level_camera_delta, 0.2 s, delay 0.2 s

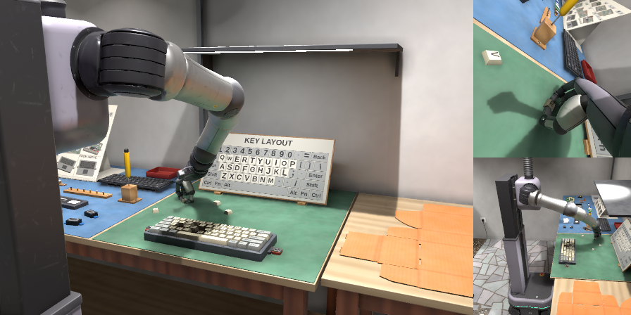R -162 423 1222, 0 100 0, -64 0 76, 6, tips 14 25 91, 15 51 92, 5 36 57, -9 34 50. Base. Camera 421, 0 22 97, 100 1 0

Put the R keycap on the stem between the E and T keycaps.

R501496500500500500494t500504499i500496499m500500500r500500500 B500500500
